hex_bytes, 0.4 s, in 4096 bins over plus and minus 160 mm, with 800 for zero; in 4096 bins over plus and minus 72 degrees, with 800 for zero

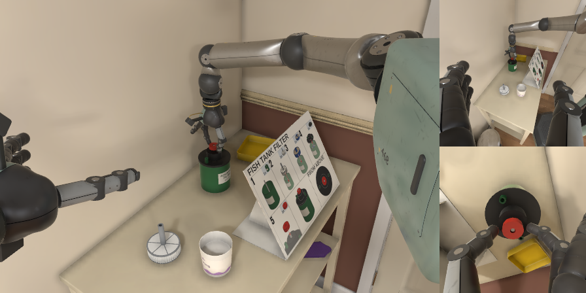R -43 718 1128, 0 100 0, -57 0 82, 44, tips 0 -32 145, 23 103 129, 0 30 146, -23 102 130. L -195 278 392, 20 29 94, 97 7 -23, 126, tips 0 76 145, 23 -74 147, 0 -74 147, -23 -74 147. Base. Camera 1713, -2 54 84, 100 3 0

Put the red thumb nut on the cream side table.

8087F98008087FF80CB2D8008348008008008008007D3800800800800800800800800800800000800800800800800800800800800800800800800800800
